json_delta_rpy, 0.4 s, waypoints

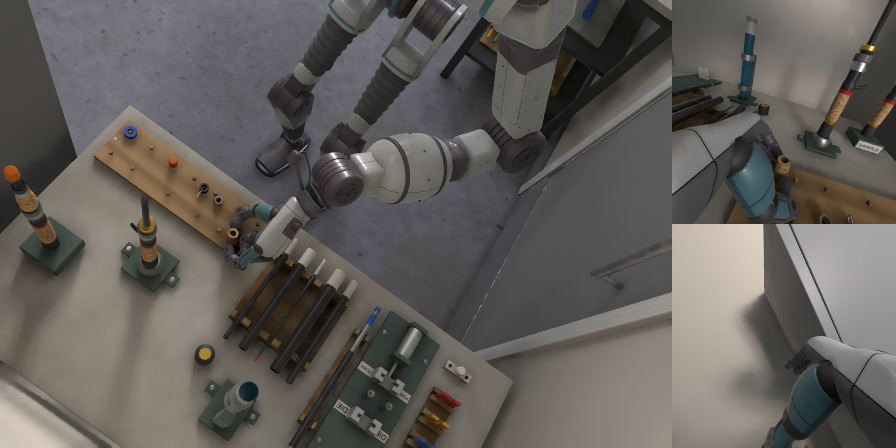R 585 -191 1483, 54 72 -43, 84 -48 25, 119, tips 21 -14 152, 30 130 154, 6 130 155. L 574 105 760, 40 -61 -68, -85 -52 -3, 20, tips 24 -30 133, 25 -86 135, 9 -54 93. Camera 930 294 1957, -41 -4 -91, -62 74 25

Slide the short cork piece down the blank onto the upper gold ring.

{"right": {"position": {"x": 0.1, "y": 0.0, "z": 0.0}, "thumb": {"thumb_x": -0.1, "thumb_y": 0.0, "thumb_z": 0.0}}, "left": {"position": {"x": -0.3, "y": 0.1, "z": 0.3}, "grip": 0.11, "thumb": {"thumb_x": 0.0, "thumb_y": -5.0, "thumb_z": 0.0}, "index": {"index_x": 1.1, "index_y": 6.1, "index_z": 0.0}, "middle": {"middle_x": 0.0, "middle_y": 0.4, "middle_z": 0.0}}}
